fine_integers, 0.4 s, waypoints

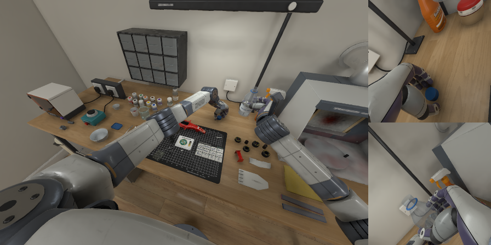R 678 -102 223, 74 62 -26, 64 -77 0, 48, tips 15 12 124, 21 75 125, 4 75 125, -12 75 122, -27 70 109. L 758 11 16, 0 0 -100, -71 71 0, 44, tips 15 -17 124, 21 -76 125, 4 -76 125, -12 -77 122, -27 -79 109. Base. Head 20 45. Camera 127 28 557, 66 24 -71, 34 -94 0
67849,-10197,22309,-20814,-7549,-15861,4779,1473,1208,12440,2084,7454,12538,385,7521,12489,-1245,7516,12170,-2726,6970,10917,75830,1141,1614,-12050,29009,-72,4376,1477,-1738,12447,2097,-7618,12524,414,-7610,12481,-1243,-7716,12166,-2712,-7861,10926,0,0,0,3490,7875

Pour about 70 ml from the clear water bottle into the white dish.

67815,-10187,22358,-20808,-7552,-15864,3275,1594,4934,11533,2015,5298,11949,422,6371,12185,-1182,6916,12071,-2723,6957,10915,75812,1189,1568,-12044,28997,-68,4371,1468,-1713,12450,2094,-7572,12512,413,-7625,12485,-1246,-7640,12162,-2707,-7847,10927,0,16,0,3490,7875
